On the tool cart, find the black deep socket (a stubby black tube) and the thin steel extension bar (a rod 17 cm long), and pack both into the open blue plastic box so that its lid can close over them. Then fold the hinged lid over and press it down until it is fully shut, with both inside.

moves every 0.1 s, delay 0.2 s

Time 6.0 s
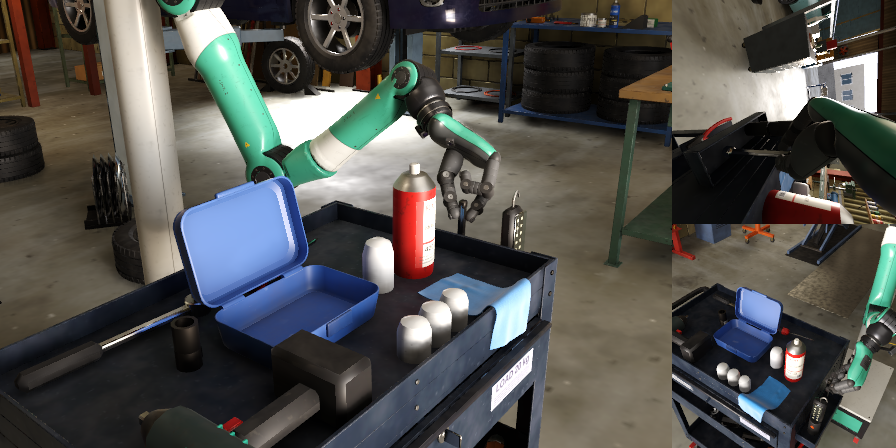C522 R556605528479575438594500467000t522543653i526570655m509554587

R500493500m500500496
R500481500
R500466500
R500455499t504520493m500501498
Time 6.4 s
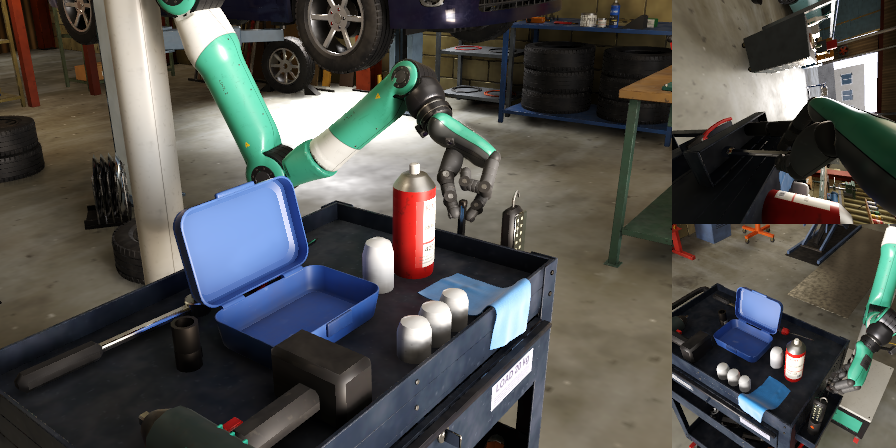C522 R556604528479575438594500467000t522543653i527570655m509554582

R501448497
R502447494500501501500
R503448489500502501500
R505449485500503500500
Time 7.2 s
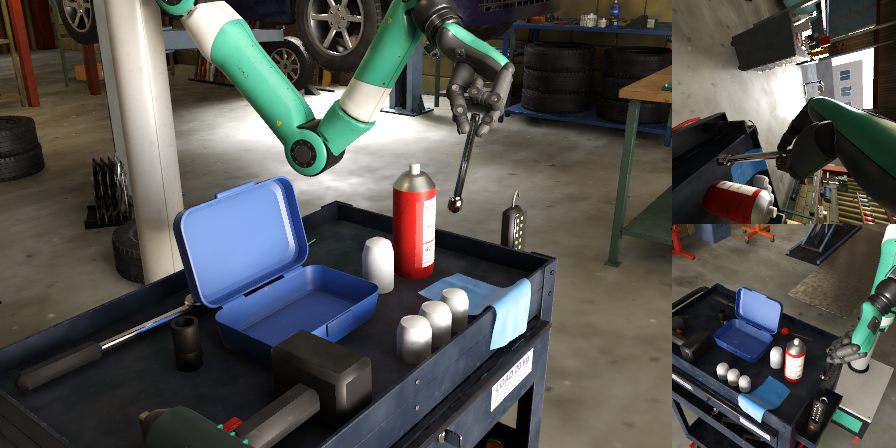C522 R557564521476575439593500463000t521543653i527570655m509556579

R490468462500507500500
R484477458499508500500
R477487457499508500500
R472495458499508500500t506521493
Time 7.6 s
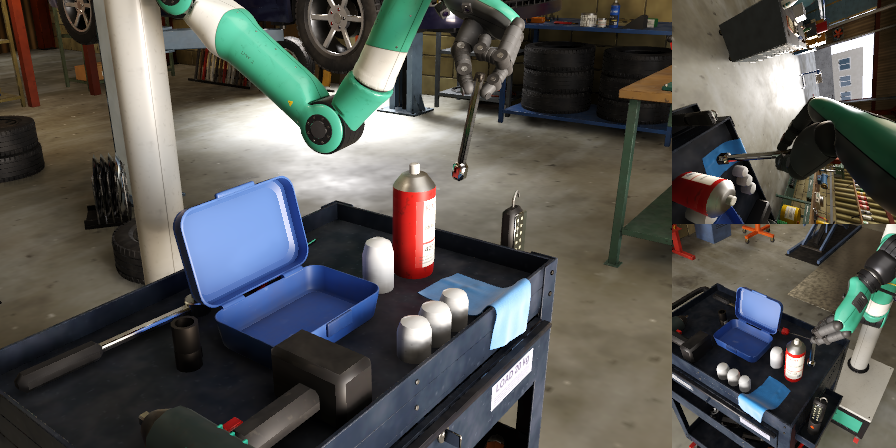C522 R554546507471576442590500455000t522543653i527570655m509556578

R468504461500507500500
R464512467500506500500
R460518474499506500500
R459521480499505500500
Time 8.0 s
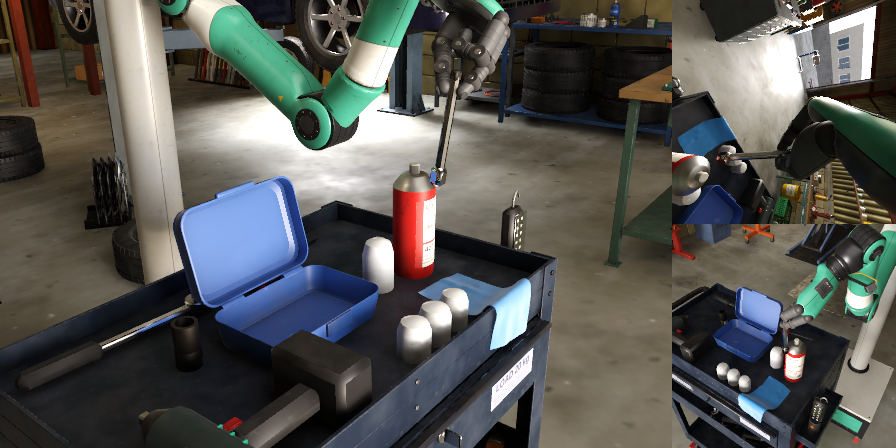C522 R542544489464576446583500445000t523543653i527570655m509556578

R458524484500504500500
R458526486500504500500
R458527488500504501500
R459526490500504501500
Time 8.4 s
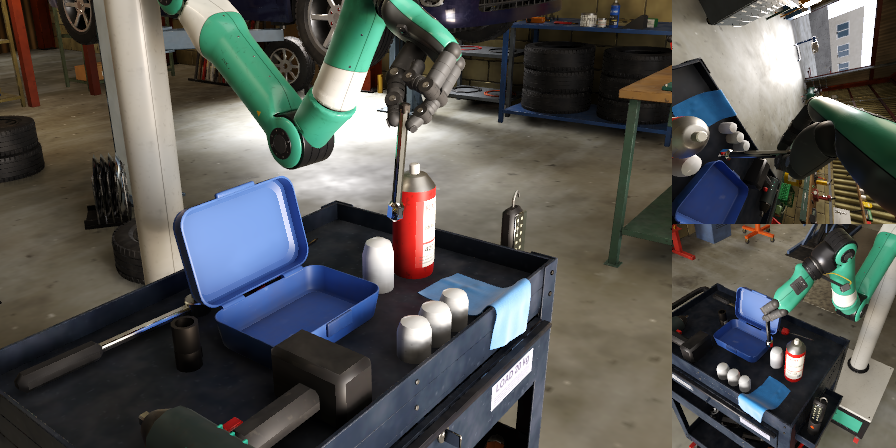C522 R523553479460576448579500439000t523543653i527570655m509556578

R465521492500503500500
R475516494500502500500
R485509496
R494503498500501501500
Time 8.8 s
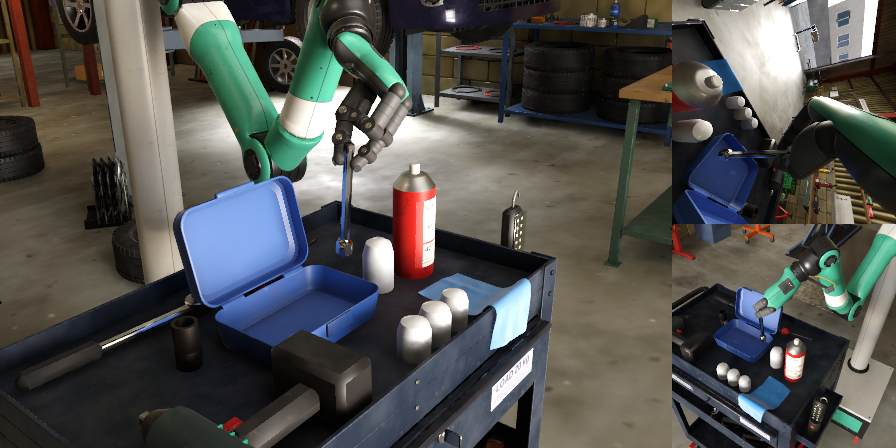C522 R505565475457576450576500435000t523543653i527570655m509556578

hold
R501499501
hold
R503504498
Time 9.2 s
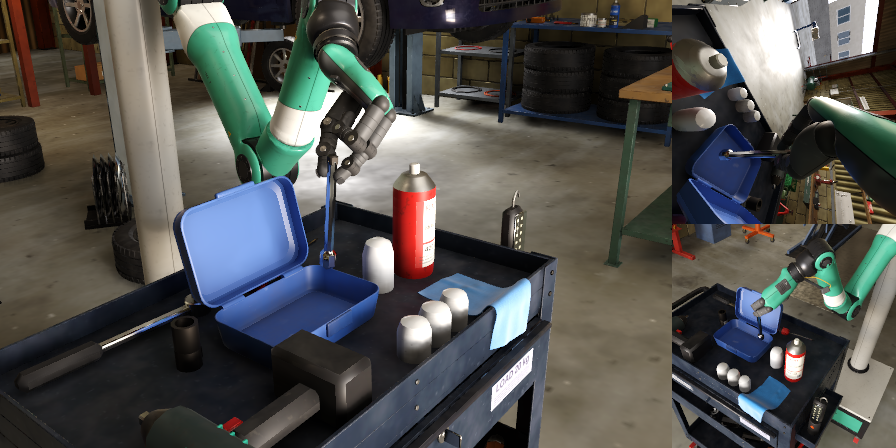C522 R501567474456575451575500434000t523543653i527570655m509556578

R508512493
R508520493
R504526497
R501525500
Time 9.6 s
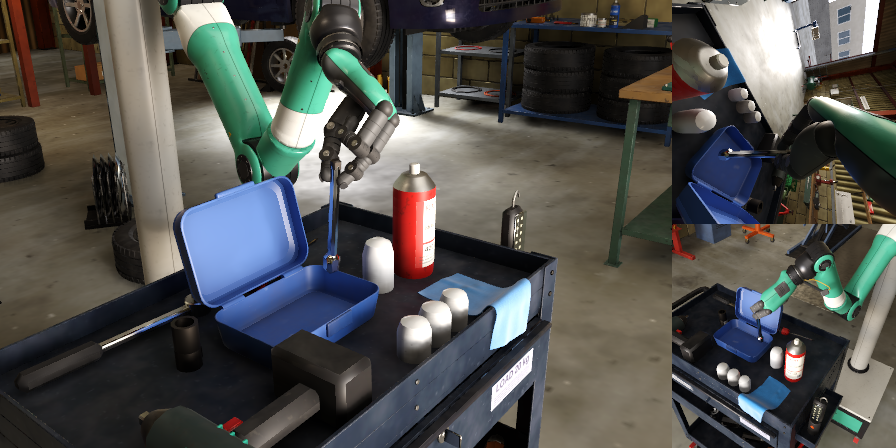C522 R503570473456575451575500434000t523543653i527570655m509556578

R500519500
R496512497501500498500
R491506491503500496500
R485504484507500495500t506521493i501479491
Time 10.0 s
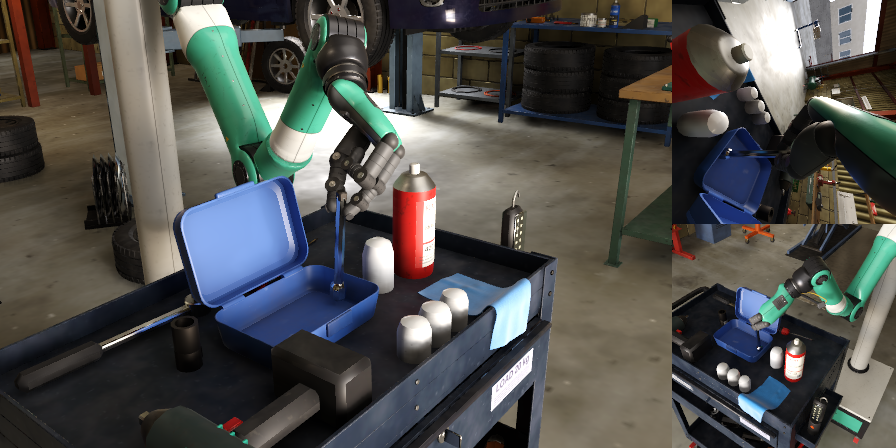C522 R504580472456575451575500434000t523543653i527570655m509556578

R479505478509500494500
R475509474510500492500
R475512474511501492500
R477515476511501493500
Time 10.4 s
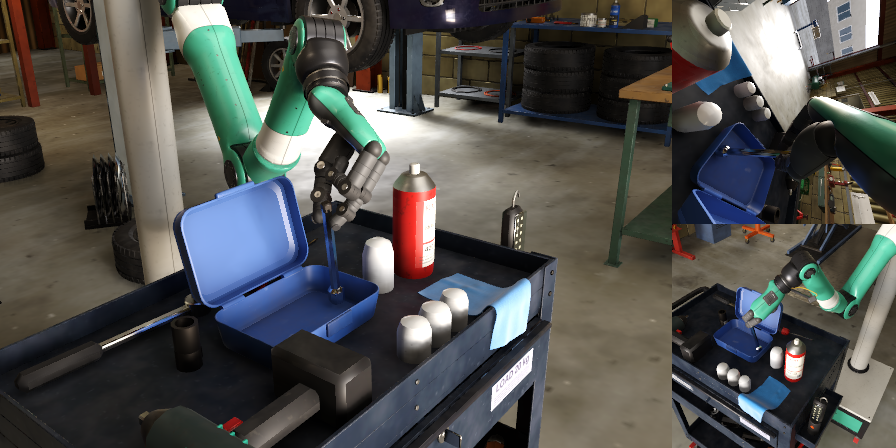C522 R498582466462582457575500433000t522543653i525570655m509556578

R478518477511501493500
R479521479511501493500
R481521480511501493500
R484522484511501493500
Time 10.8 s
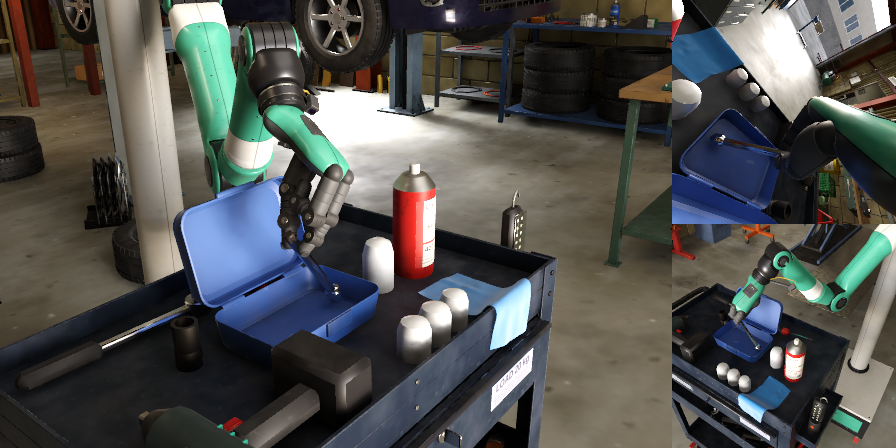C522 R488588456472592472574502432000t525543653i525570655m509556578

R487524487511501493500t502521493i503481492
R490525491511501494500
R492526493511500495500
R495523495510500495500
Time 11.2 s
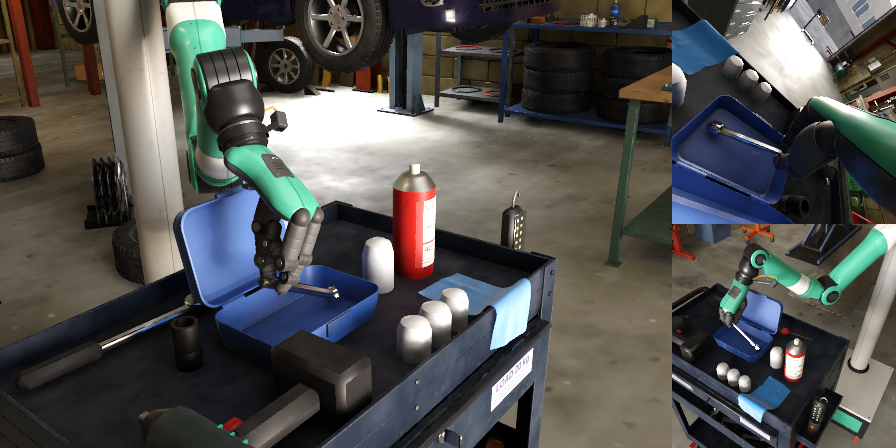C522 R481598449482598489573506432000t526543653i525569655m509556578

R496521497508500496500
R497518498506500497500
R498514498505500497500t501519493
R499509499503499498500t500509497i501490497
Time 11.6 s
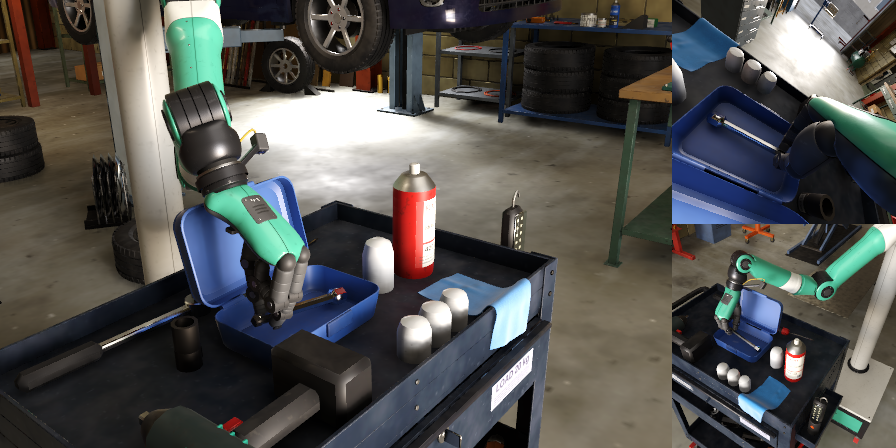C522 R478609448489599504573511433000t526543653i524570655m509556578

Rt500499500i500501500
hold
Rt500499500i500502500
Rt500499500i500501500
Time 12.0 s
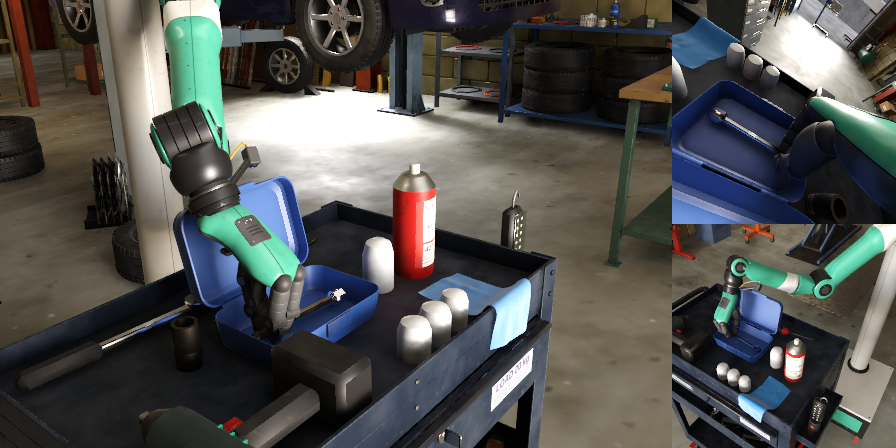C522 R478613447492599510574512434001t525542653i524571655m509556578

Rt499496500i499505500m500500502
Rt498496500i499507500m500496505
Rt497497500m500500507
Rm500499509
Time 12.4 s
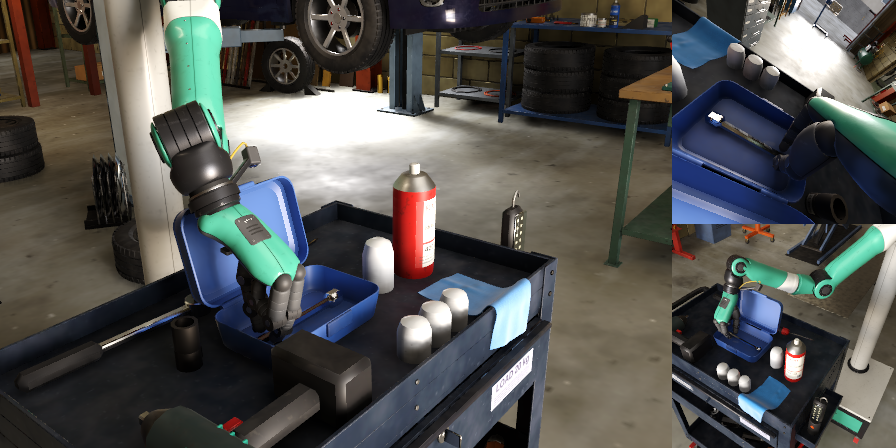C522 R478613447492599509574512434004t525540653i524574655m509556579

Rt498499500m500500507
Rm500500506
hold
Rm500500503
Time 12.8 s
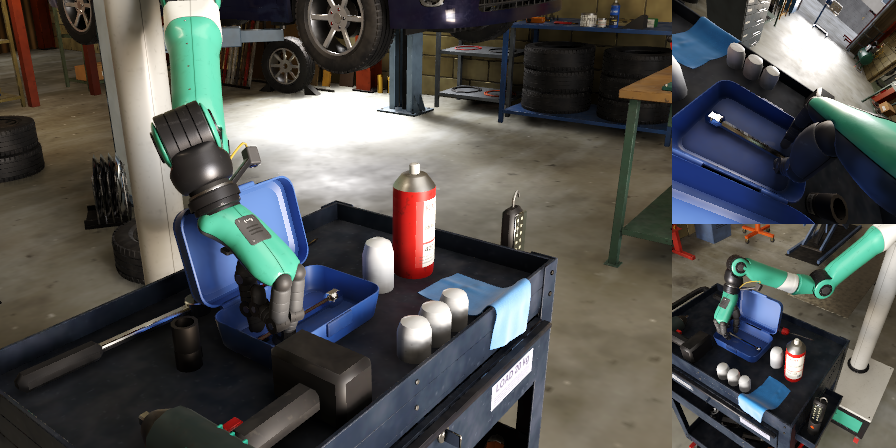C522 R478613447492599509574512434009t523537653i523579655m509554589

hold
hold
R500492500t500499500i500501500
R500480500t499500500i500500499
R493469495500504500500t499495500i499505500
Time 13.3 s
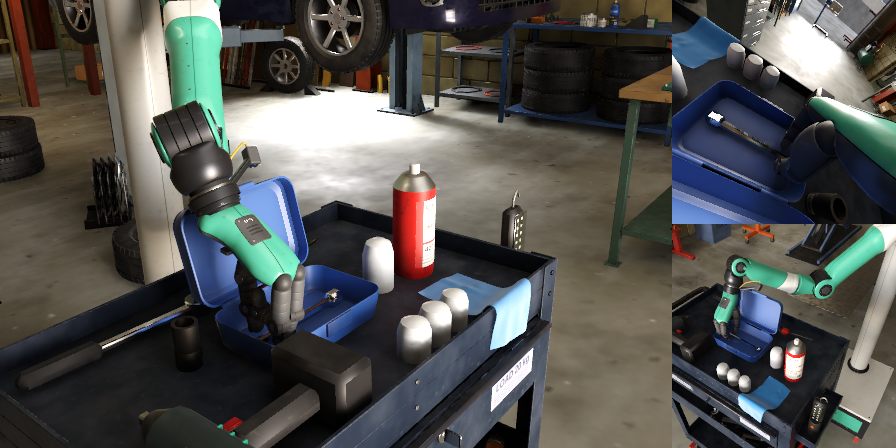C522 R478613447492599509574512434010t522537653i523579655m509554593

R482463486500508498500t500499500i500502500
R472468479499512497500t500494500i499505500
R467478474498516496500t500495500i499505500
R466487478497517495500t500494500i499505500
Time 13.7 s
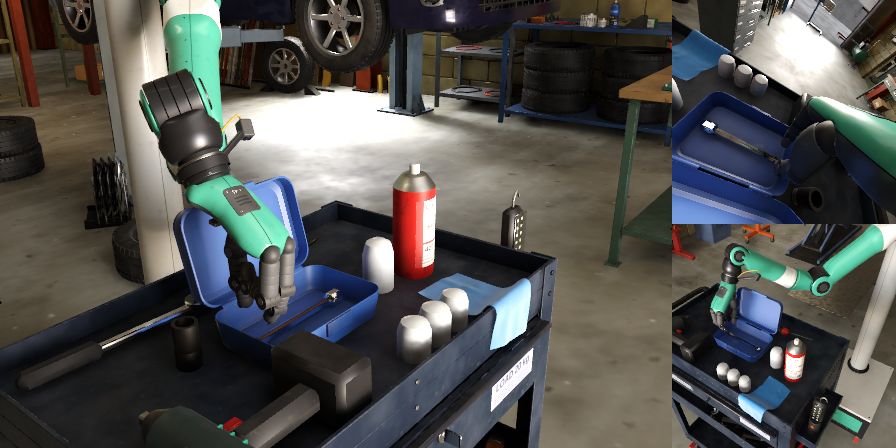C522 R474601445494599509570511430014t521534653i523582655m509554593

R468492488496517494500i499504500
R473495498496514494500t500496500i499504500
R478496502497510496500t500492500i499508500
R486497503498506498500t500490500i499510500
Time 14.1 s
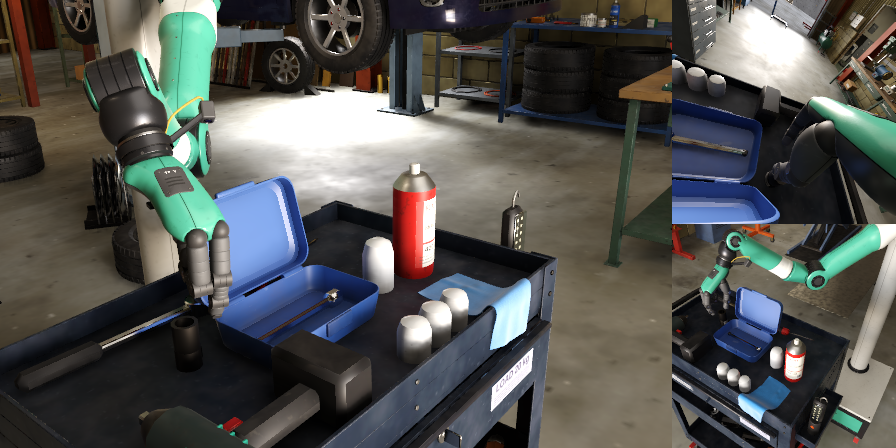C522 R460594436503600506551503414022t521528653i522588655m509554593

R495499502t500492500
hold
R500500500
Rt500502500i500498500
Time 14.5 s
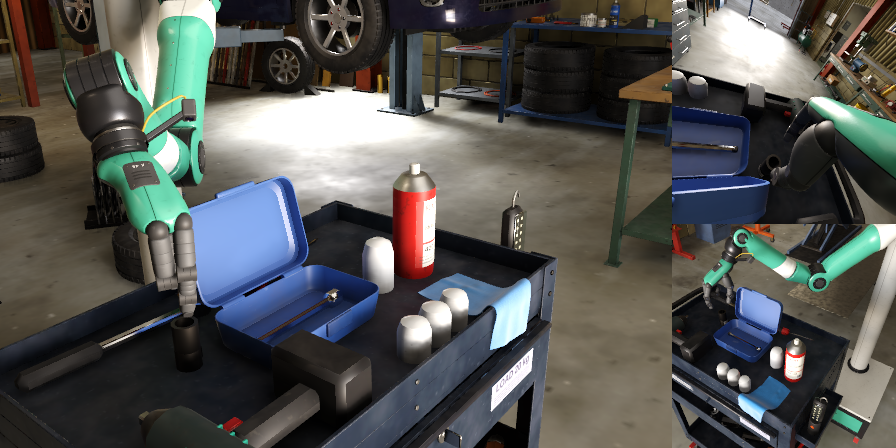C522 R453593437508600502542498409036t521519653i521597655m509554593

R500505500
R500513500i500499500
R500521501i500499500
R500524501t501506499i501494499m500500499
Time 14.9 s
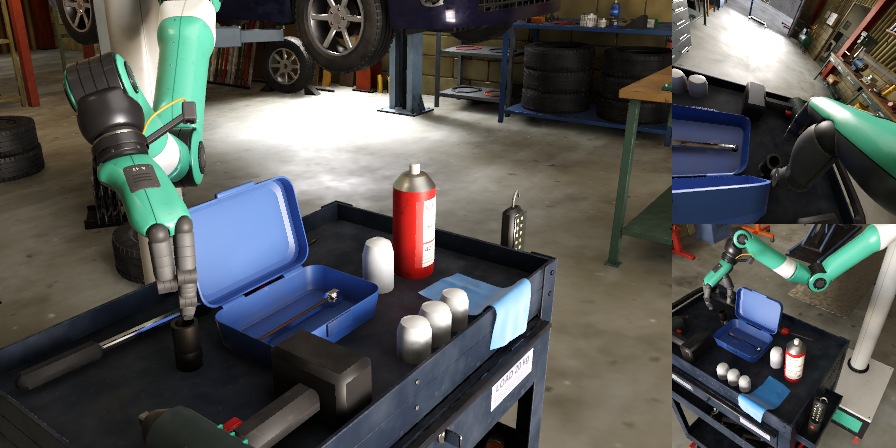C522 R453595437508600502542498409035t521520653i521597655m509554593

R500523501t500502500i500497500m499500500
R500519501t500504500i500496500
R500513500t501506500i501494500m500500499
R501505500t500501500i500498500m500501500
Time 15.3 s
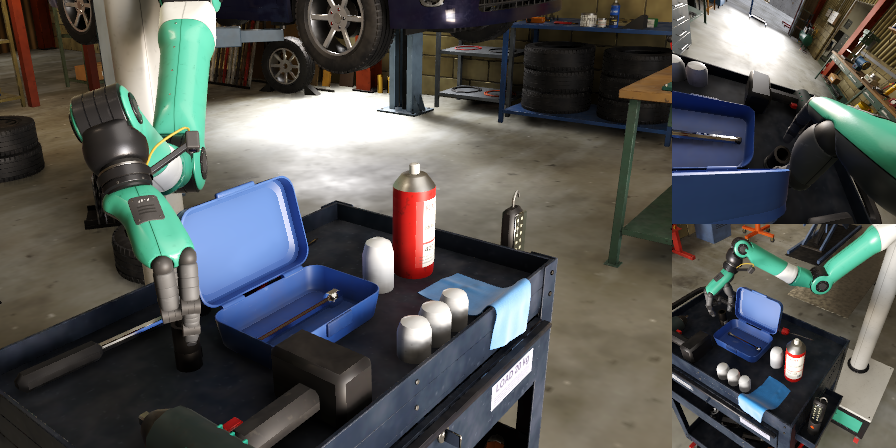C522 R453605437508600502542499409030t521523653i522593654m508554592

Rt500504499i500495499
Rt500510498i501489498m500500497
Rt500503500i501496500m500500501
Rt500501501i500499501
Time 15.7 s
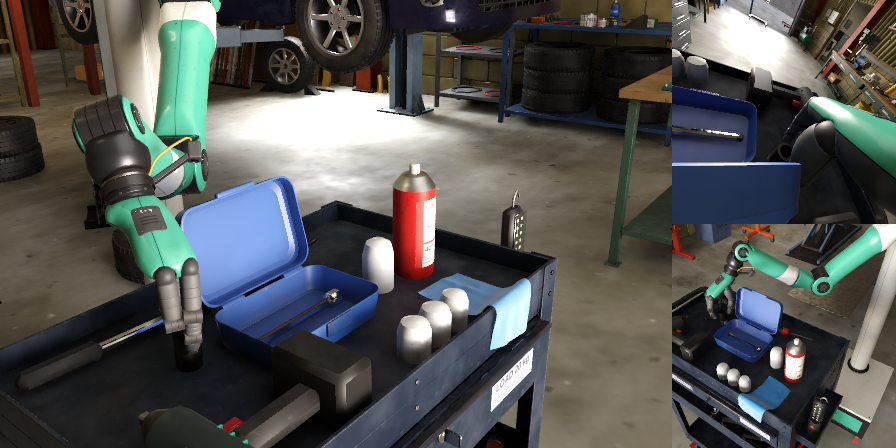C522 R453607438508600502542498409024t522527653i522588654m508554592

Rt500500501i500500501m500500502
Rt501510498i501490498m500500497
Rt502519495i503481495
Rt502520495i503481495m500500496
Rm500500496
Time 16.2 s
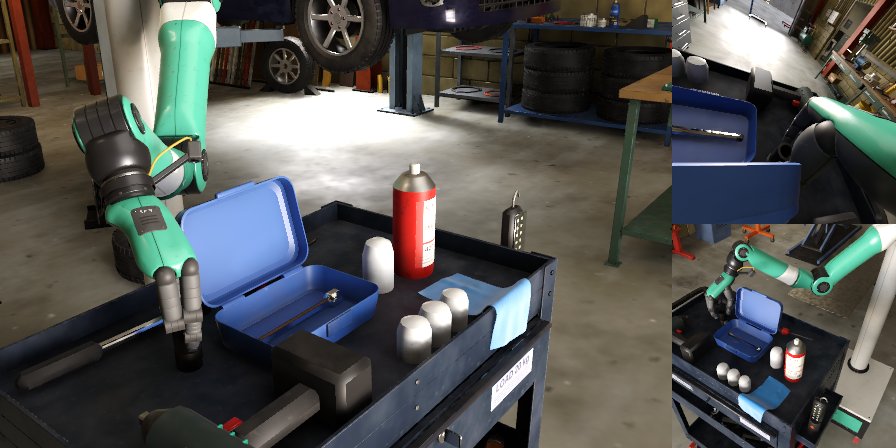C522 R453607438508600502542498409017t522532653i523583654m508554592

Ri502482495m500500496
Rm500500496
Rt502519495m500500496
hold
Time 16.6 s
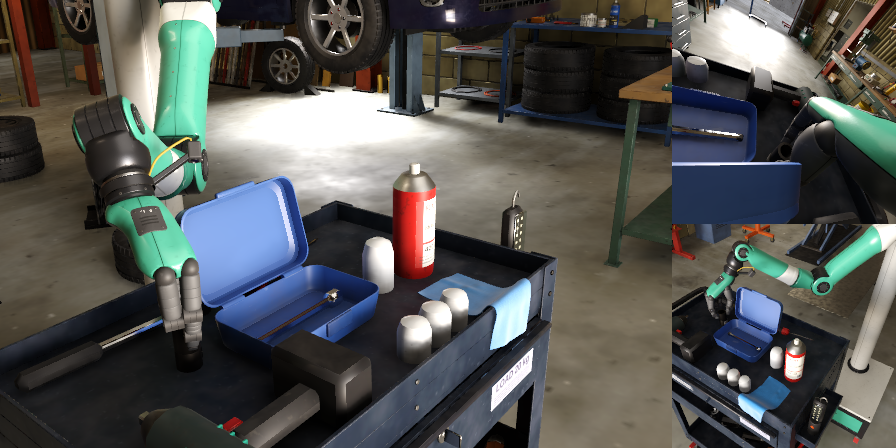C522 R453607438508600502542498409014t521533653i523581654m509554586

Rm500500496
R500497500
R500485500
R503473499500502500500m500501498
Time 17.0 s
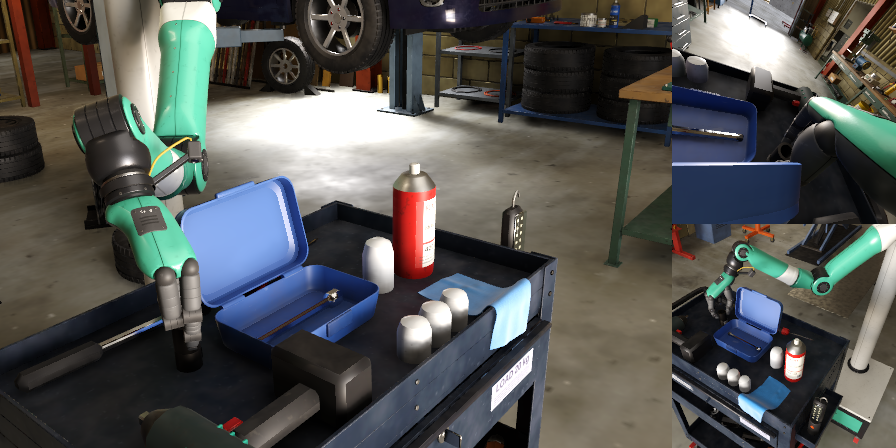C522 R453607438508600502542498409014t521533653i523581654m509554583

R515467499500507500500
R528468499500512500500
R536475501500516501500
R536484504500518501500
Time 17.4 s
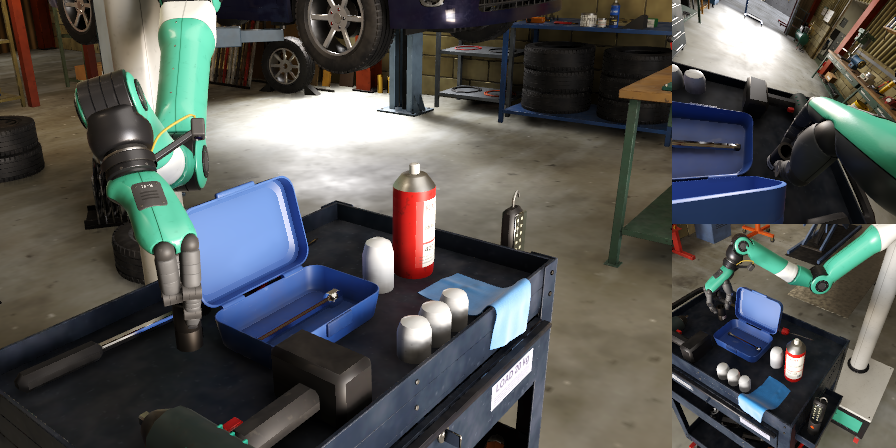C522 R456597437508600501538498407015t521533653i523581654m509555579

R532494510500519500500
R527500516500519500500
R529502522500518500500
R533501525500518501500
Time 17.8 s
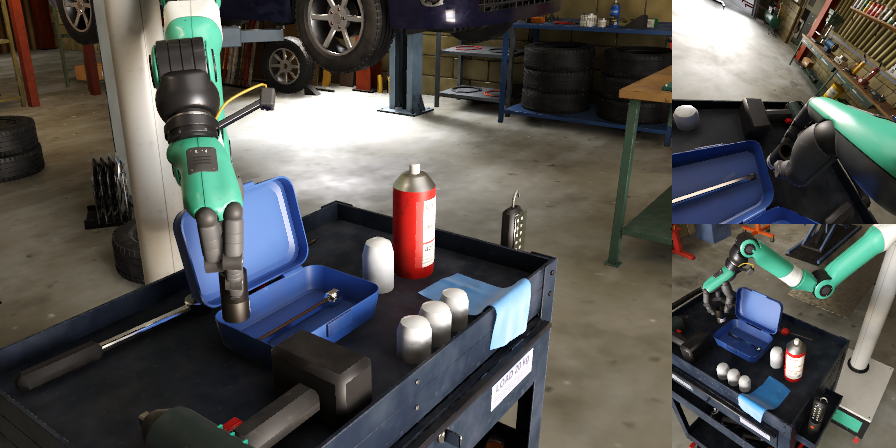C522 R471590439508600499512499401015t521533653i523581654m509555579

R536501527500518501500
R536500525500517501500
R530500521500514501500
R521500515501510500500
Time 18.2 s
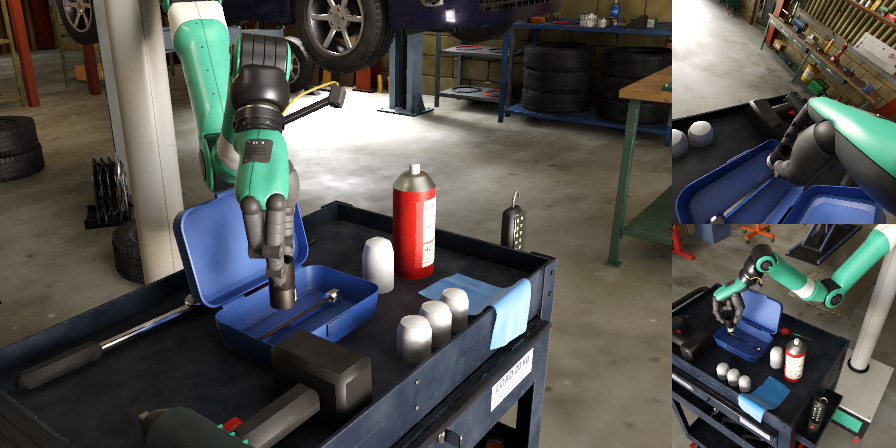C522 R486591449508600497483498401015t521533653i523581654m509555579

R510500507
hold
hold
R500501501
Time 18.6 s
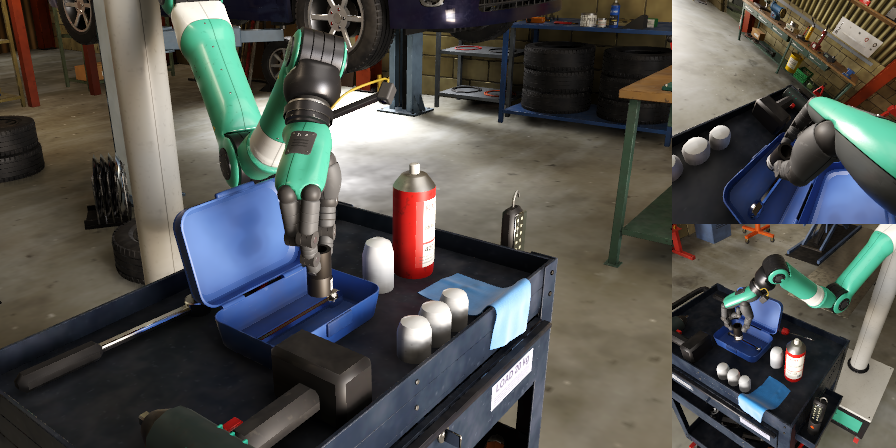C522 R495591455507600496468498405015t521533653i523581654m509555579

R500511500
R500522500
R500528500
R500527500
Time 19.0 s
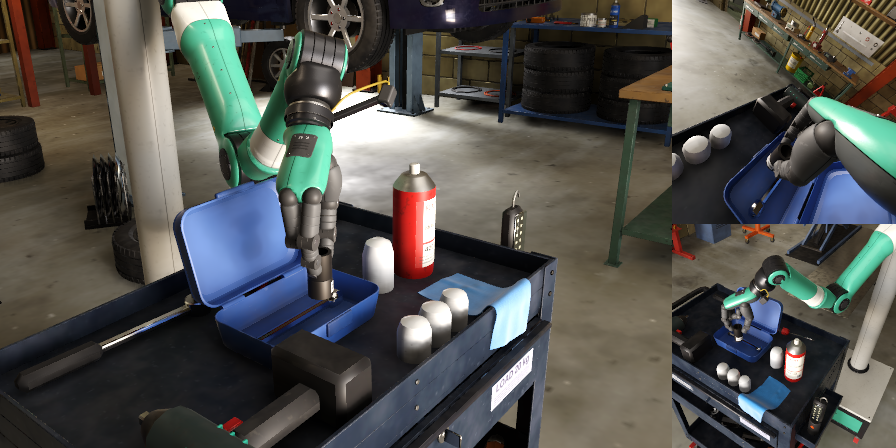C522 R495593455507600496468499405015t521533653i523581654m509555579

R500521500
R500512500t502514497i502486497
R500505500t501505499i501495499
R500501500t500499500i500501500
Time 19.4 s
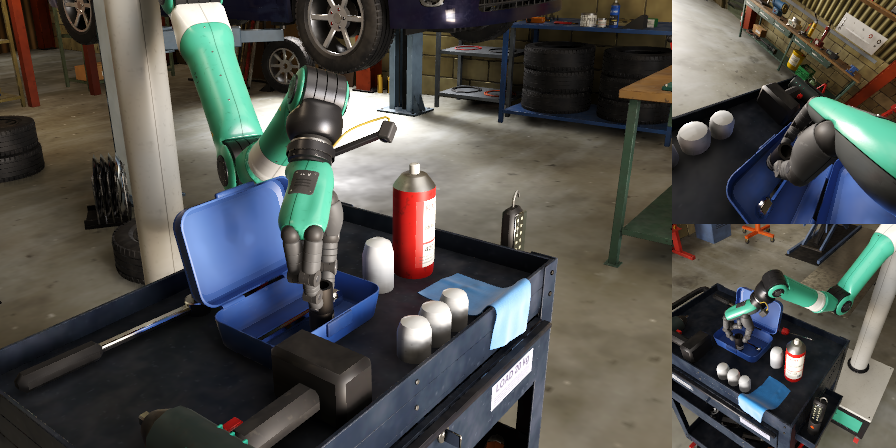C522 R495604455507600497468499405015t521533653i523581654m509555579

Rt500499500
Rt500498500i500502500
Rt500498500i499502500
Rt500496500i499505500m500500502
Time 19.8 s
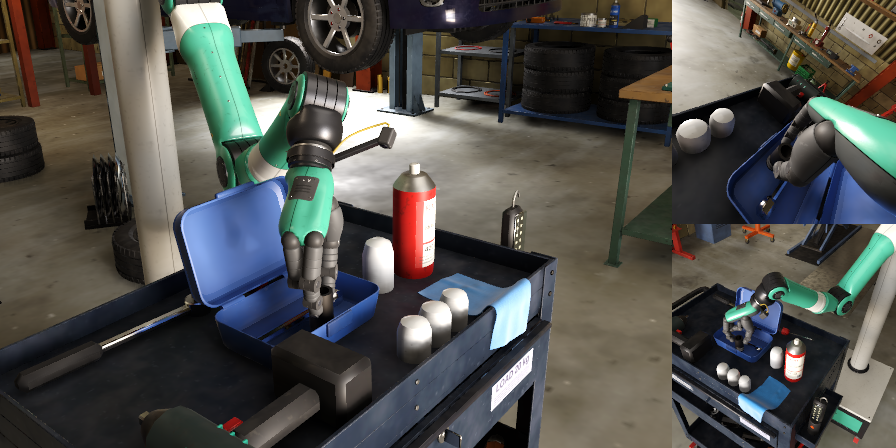C522 R495606455507600496468499405018t521531653i523583654m509555579

Rt500496500i499505500m500499507
Rm500500507
R500500500i500502500m500500507
Rm500500507
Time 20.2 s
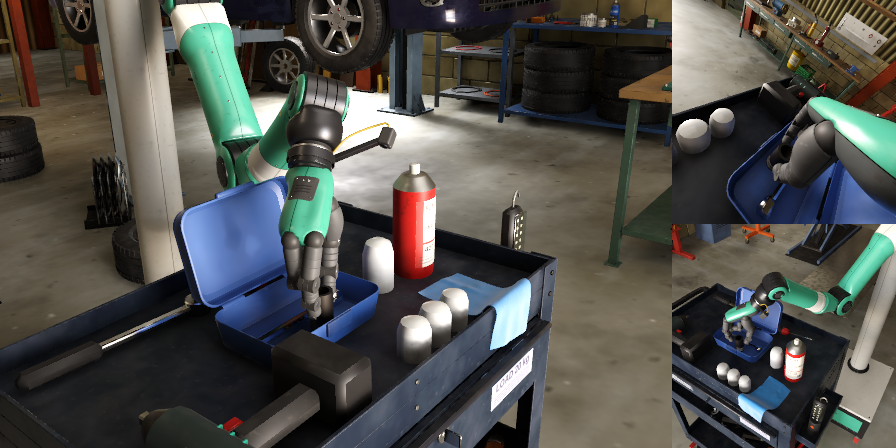C522 R495606455507600496468499405024t521527653i522589655m509555583

Rm500499506
hold
Rm500500502
hold
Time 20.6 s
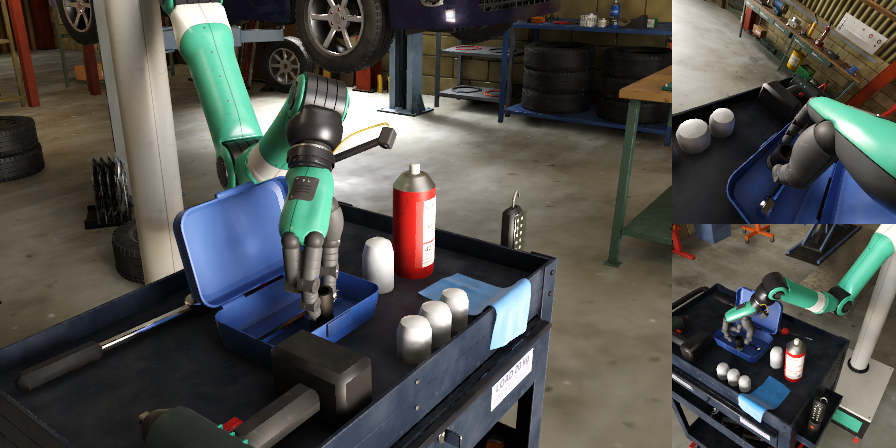C522 R495606455507600496468499405025t521527653i522590655m509554591

R500498500t501498500i500502500
R499489500
R497478501499501500500t501501500i500498500
R489468505497501500500t500505500i500494500
R481463510496502500500t500501500i500499500
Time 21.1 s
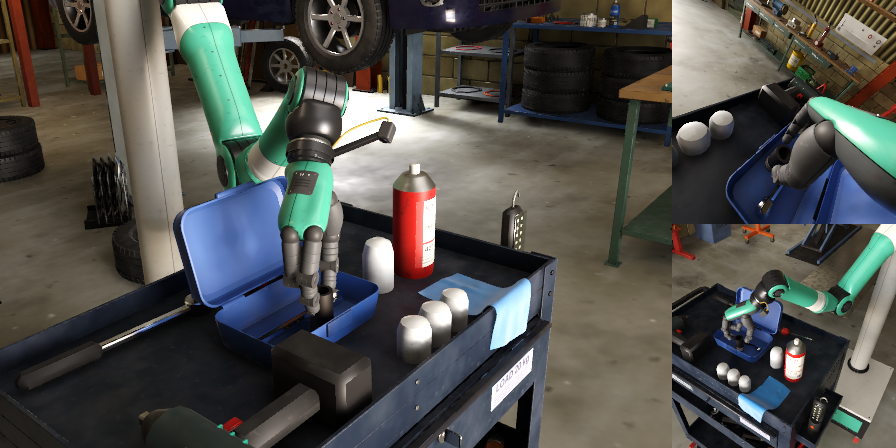C522 R495603455507600496468498405027t521525653i522592655m509554593

R475462513496503499500t499504500i500496500
R472463514495503499500t500503500i501496500
R470463515494503500500i500496500
R470464516494503500500t500505500i500494500
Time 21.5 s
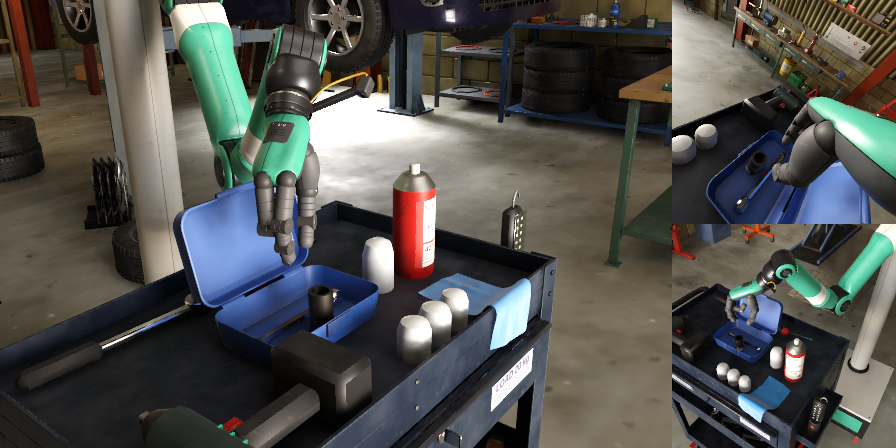C522 R486586459508599489465492407021t521529653i522587655m509554593

R470466518493503499500t500509500i500496500
R468468520493503499500t500510500i501494500
R466473523492503499500t500510500i501493500
R466481526491504498500t500502500i501496500
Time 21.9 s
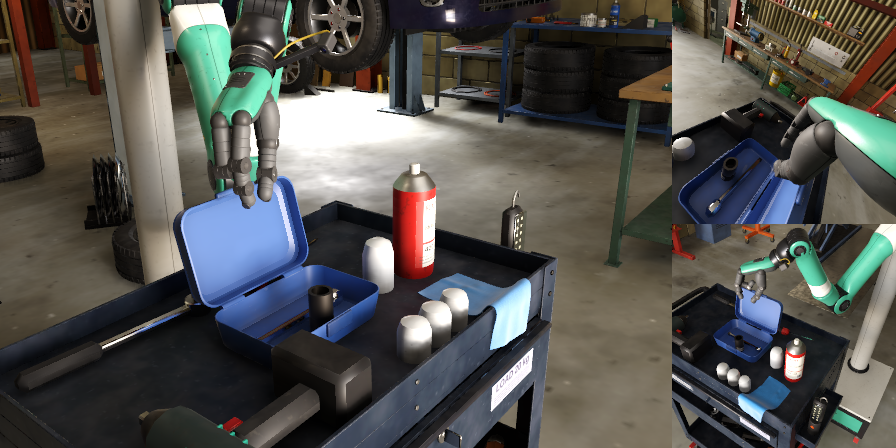C522 R473571467509597477461482410011t521536653i523581655m509554593

R469499529492505497500t500502500i501495500
R475516529493505497500t500502500i500496500
R483520523495504497500i500496500
R490517516497502498500t500503500i500495500
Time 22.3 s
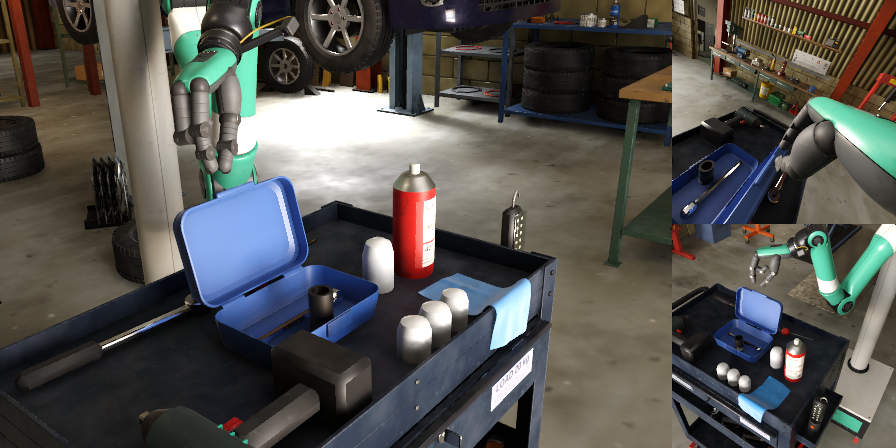C522 R460566478511593464455472415002t521542653i524575655m509554593

R495510508498501499500t500503500i501495500
Rt500503500i501495500
Rt500504500i501495500
hold
